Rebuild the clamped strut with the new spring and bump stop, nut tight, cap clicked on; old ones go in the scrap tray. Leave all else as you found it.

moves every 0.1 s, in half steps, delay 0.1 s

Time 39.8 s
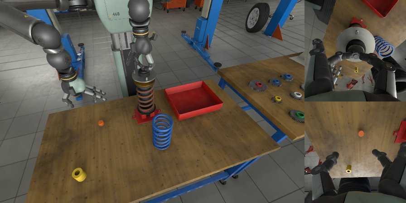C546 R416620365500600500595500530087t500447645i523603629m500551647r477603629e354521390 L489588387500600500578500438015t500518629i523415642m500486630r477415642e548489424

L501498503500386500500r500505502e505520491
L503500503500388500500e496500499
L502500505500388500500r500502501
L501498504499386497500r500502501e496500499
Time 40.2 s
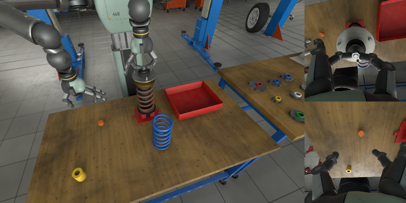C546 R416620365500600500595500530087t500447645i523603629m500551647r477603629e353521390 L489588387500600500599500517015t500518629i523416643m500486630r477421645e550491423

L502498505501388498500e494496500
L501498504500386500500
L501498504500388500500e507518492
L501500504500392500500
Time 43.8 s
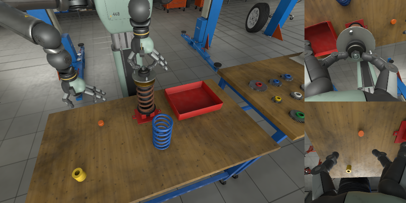C546 R416620365500600500595500530087t500447645i523603629m500551647r477603629e354521390 L489588387500600500403500526030t500524629i523398630m500477630r477398629e527466436

L501500503502566501500
L501498503501526503500
L503498503499504502500
L503498503
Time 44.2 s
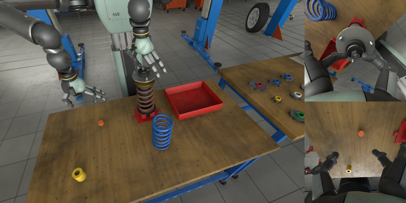C546 R416620365500600500595500530087t500447645i523603629m500551647r477603629e354521390 L489588387500600500422500562030t500524629i523398629m500477630r477398629e527466436

L501498503498502499500t500499500m500501500
L499498502500510500500t500495500m500504500e507508492
L501498503500518500500e515512488
L504498501500514500500m500504500e517512489
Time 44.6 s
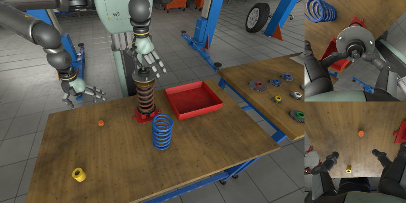C546 R416620365500600500595500530087t500447645i523603629m500551647r477603629e354521390 L489588387500600500424500565028t500523629i523398629m500478630r477398629e528466436

L503500503500496500500t500497500m500504500e520516486
L501500504500452500500m500504500e529524483
L501500504500412500500t500503500m500504501
L501498503498392499500t500503500m500504501
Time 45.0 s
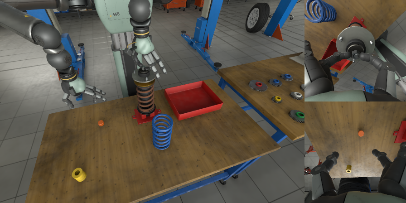C546 R416620365500600500595500530087t500447645i523603629m500551647r477603629e354521390 L489588387500600500413500550019t500519629i523398629m500483630r477398629e535471433

L501498503498388499500t500498499i500500501m500503499
L501498504500388500500t500492496i500504503m500510493r500504503
L501498504500390500500t500487494i500506505m500516489r500506505e518522485
L501498504500390500500t500488494i500509507m500516490r500506505
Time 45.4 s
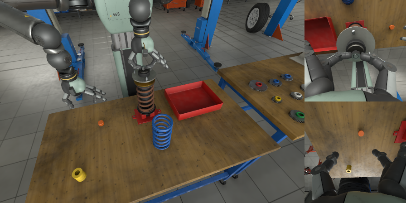C546 R416620365500600500595500530087t500447645i523603629m500551647r477603629e354521390 L490588387500600500402500480016t500519628i523398630m500486630r477399630e539475431

L499498504500388500500t500488494i500506504m500517490r500506505
L501498503500390500500i500503502r500506505
L501498503500388500500r500507504e510522489
L501498503501388498500i500499499m500518490r500507504
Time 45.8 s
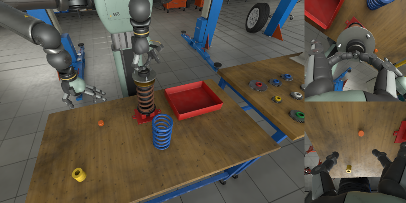C546 R416620365500600500595500530087t500447645i523603629m500551647r477603629e353521390 L489588387500600500458500409014t500517628i523412641m500486629r477407637e544481428

L501498503499388497500r500507504
L501500503498390499500r500507504
L501500503497390501500
L501498503500388500500i500496497r500506503e510522491
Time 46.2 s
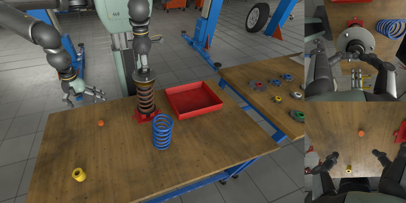C546 R416620365500600500595500530087t500447645i523603629m500551647r477603629e354521390 L489587387500600500539500408014t500517628i523416643m500486629r477416642e548486425

L501500503500386500500r500506503e500510494
L501500503498388499500
L501500503498388499500
L501500503500386500500e506524489
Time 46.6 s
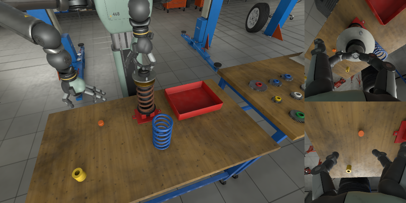C546 R416620365500600500595500530087t500447645i523603629m500551647r477603629e354521390 L489587387500600500594500467014t500517628i523416643m500486630r477421645e549490424

L501500503500388500500e500514494
L501500503501388498500e496500499
L503500503501388498500
L503500503499388497500e499504497
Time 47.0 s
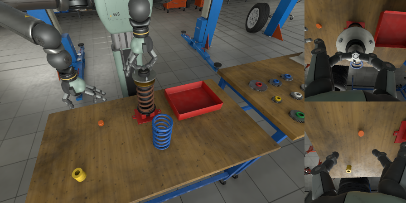C546 R416620365500600500595500530087t500447645i523603629m500551647r477603629e353521390 L489587387500600500588500548014t500517628i523416643m500486630r477422645e550492423

L503500503498388499500
L503500503498388499500e502512494
L503500503500396500500e496496499
L503500503500434500500
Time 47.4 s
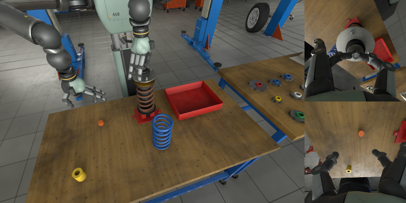C546 R416620365500600500595500530087t500447645i523603629m500551647r477603629e353521390 L489587387500600499534501594014t500517628i523416643m500486630r477422645e551493423

L501500504500476500500
hold
hold
L501500504500504500500t500491495i500496497m500514493
